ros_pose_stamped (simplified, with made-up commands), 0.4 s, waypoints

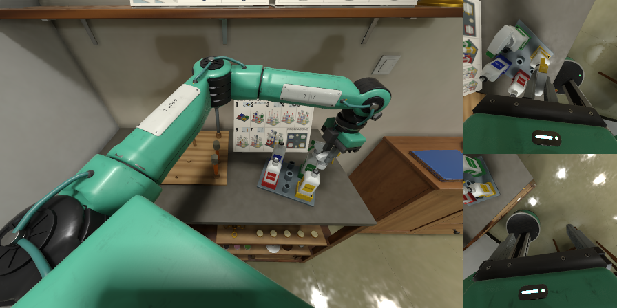R 452 -368 1292, 0 0 -100, 0 -100 0, 110. L 590 -70 1109, 0 1 -100, -80 -60 0, 16. Base. Head 29 46. Camera 126 36 1488, 61 34 -72, 49 -87 0
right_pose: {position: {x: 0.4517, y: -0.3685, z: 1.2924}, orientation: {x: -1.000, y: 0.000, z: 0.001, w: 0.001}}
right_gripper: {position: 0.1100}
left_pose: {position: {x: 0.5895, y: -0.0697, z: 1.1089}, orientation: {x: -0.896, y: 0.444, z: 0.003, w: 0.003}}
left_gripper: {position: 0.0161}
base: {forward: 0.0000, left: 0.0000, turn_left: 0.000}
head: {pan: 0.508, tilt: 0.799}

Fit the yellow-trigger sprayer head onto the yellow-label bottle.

right_pose: {position: {x: 0.4517, y: -0.3673, z: 1.2927}, orientation: {x: -1.000, y: 0.000, z: 0.002, w: 0.001}}
left_pose: {position: {x: 0.5894, y: -0.0687, z: 1.0977}, orientation: {x: -0.895, y: 0.446, z: 0.001, w: 0.004}}
left_gripper: {position: 0.0007}
base: {forward: 0.0002, left: 0.0000, turn_left: 0.000}
